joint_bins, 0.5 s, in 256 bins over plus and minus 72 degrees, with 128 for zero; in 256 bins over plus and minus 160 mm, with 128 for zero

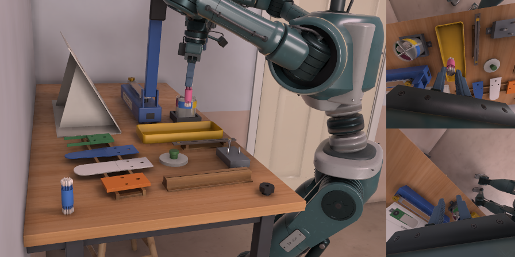R joints 113 35 -101 77 -73 97 117, 532 -210 240, 0 -1 -100, -97 -24 0, 28. L joints 118 31 -109 111 -73 80 -80, 411 101 174, 7 5 -100, -42 91 1, 22. Torso joints 385. Base. Camera -140 1199 438, 41 -85 -32, -89 -45 6

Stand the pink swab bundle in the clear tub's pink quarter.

128 128 128 128 128 128 128 66 119 93 134 79 131 135 109 46 128 128 128 128
